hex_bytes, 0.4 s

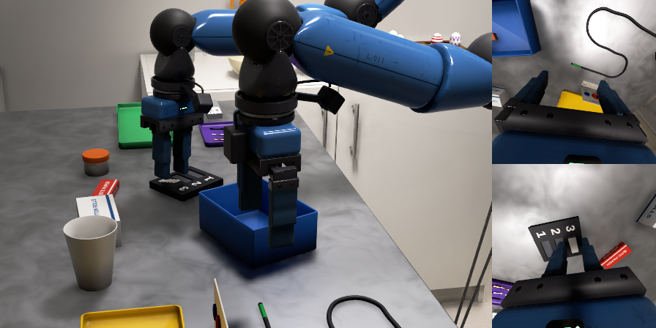R -122 486 1187, -5 100 -5, -69 -7 -72, 30. L 23 401 826, 0 100 0, 33 0 -95, 94. Camera 528, 0 37 93, 100 0 0

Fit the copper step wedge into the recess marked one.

B1C89460B84C7E5929ADC800800800800800800000
